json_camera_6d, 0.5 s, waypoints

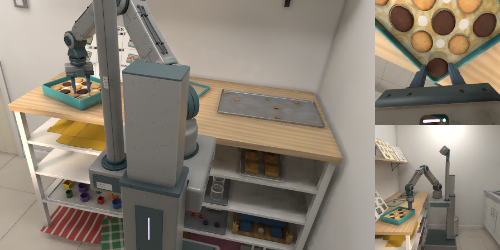R -468 -155 1304, -7 86 50, 91 -15 38, 48. Base. Camera 630, 6 -86 -50
{"arm": {"position": [-0.468, -0.155, 1.304], "rotation": [-0.406, -0.485, 0.775, 0.912, -0.154, 0.381], "gripper": 0.048}, "base": [0.000, 0.000, 0.000]}

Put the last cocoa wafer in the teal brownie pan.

{"arm": {"position": [-0.468, -0.143, 1.313], "rotation": [-0.398, -0.483, 0.780, 0.915, -0.143, 0.378], "gripper": 0.043}, "base": [0.000, 0.000, 0.000]}
